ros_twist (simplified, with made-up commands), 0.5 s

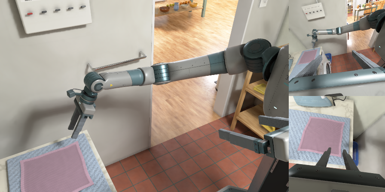R 810 -516 1013, 50 -1 -87, -1 -100 0, 50. L 443 26 1331, -5 -86 -51, -100 7 -3, 128. Camera 891 294 1763, -39 -71 -59, -88 48 0

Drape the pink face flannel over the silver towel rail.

right_twist: {linear: {x: 0.038, y: -0.003, z: -0.118}, angular: {x: 0.00, y: 0.00, z: 0.00}}
right_gripper: {position: 0.050}
left_twist: {linear: {x: 0.000, y: 0.000, z: 0.000}, angular: {x: 0.00, y: 0.00, z: 0.00}}
left_gripper: {position: 0.128}
